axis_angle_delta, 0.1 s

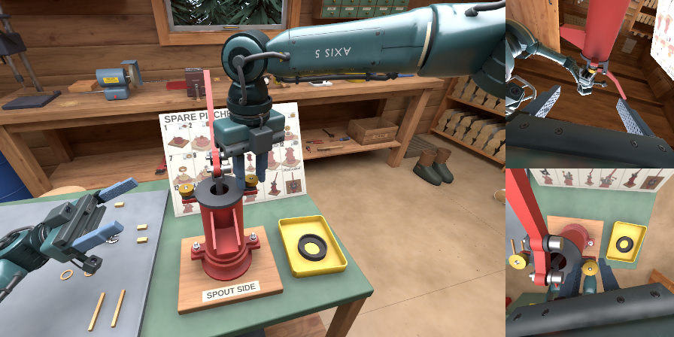R 458 -83 247, 0 -1 -100, 32 -95 1, 32. L 458 149 226, 0 -91 41, 100 0 0, 104. Base. Head -11 34. Camera 116 -17 509, 81 -16 -57, -20 -98 0

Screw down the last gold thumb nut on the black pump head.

right position: 0.0 0.0 0.0; rotation: 0.00 0.02 1.00 28.0
left position: 0.0 0.0 0.0
base: 0.0 0.0 0.0
head: 0.1 -0.1
